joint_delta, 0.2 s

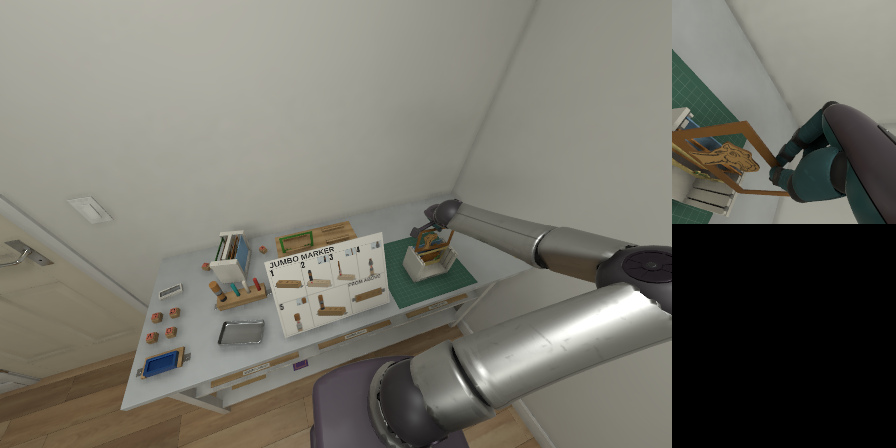R joints 82 48 68 106 78 -34 -153, 527 -312 274, 3 -52 -85, 100 7 -1, 0, tips 15 40 124, 16 53 126, 7 44 67, -10 41 61, -21 39 56. Torso joints 810. Base. Camera 22 139 857, 70 -11 -70, -15 -99 0

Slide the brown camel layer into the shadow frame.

R536508489493502533469500t501505499i501494498m500500500r500500499l501500500 B500500500
